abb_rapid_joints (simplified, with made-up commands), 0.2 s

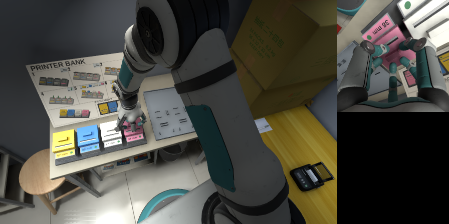R joints -7 44 109 -1 26 20, 550 56 87, 0 -1 -100, 98 -21 0, 33, tips 0 -25 146, 32 -10 146, 14 20 146, -14 20 146, -31 -11 147. Torso joints 842. Base. Camera 148 174 815, 44 -34 -83, -49 -87 10
MoveAbsJ [-6.7,44.4,108.9,-1.1,26.5,19.8], v10, fine, tool0;
g_MoveTo 33.3;
Set_thumb [0.0,-25.3,146.5];
Set_index [32.2,-10.4,146.0];
Set_middle [14.1,19.8,146.0];
Set_ring [-13.9,20.0,145.6];
Set_little [-31.2,-10.5,146.5];
Set_torso [841.9];
Set_base [0.0,0.0,0.0];

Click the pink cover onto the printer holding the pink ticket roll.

g_MoveTo 39.6;
Set_thumb [0.0,-27.3,146.6];
Set_index [33.0,-10.4,146.1];
Set_middle [16.9,23.4,146.3];
Set_ring [-16.7,23.4,145.9];
Set_little [-31.7,-10.1,146.6];
Set_base [0.1,0.1,0.0];
